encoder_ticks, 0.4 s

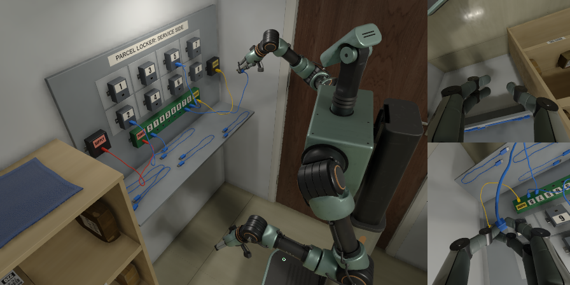R joints 35 67 122 53 -106 -30, 510 -469 1206, 61 -28 -74, 57 80 17, 0, tips 0 -7 143, 12 17 148, -12 0 142. L joints -34 9 132 11 -64 -117, 367 231 802, 56 -11 -82, 47 86 20, 26, tips 0 22 145, 12 -22 147, -12 -21 146. Torso joints 710. Base. Camera 98 849 1849, 32 -71 -62, -93 -37 -5
2444,2811,3437,2654,844,1706,0,0,-7,143,12,17,148,-12,0,142,1667,2150,3553,2174,1323,722,26,0,22,145,12,-22,147,-12,-21,146,710,0,0,2048

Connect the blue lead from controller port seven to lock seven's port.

2618,2690,3215,2680,908,1537,0,0,15,129,12,-14,133,-12,-10,136,1667,2151,3552,2175,1323,722,26,0,22,145,12,-22,146,-12,-21,146,710,0,0,2048
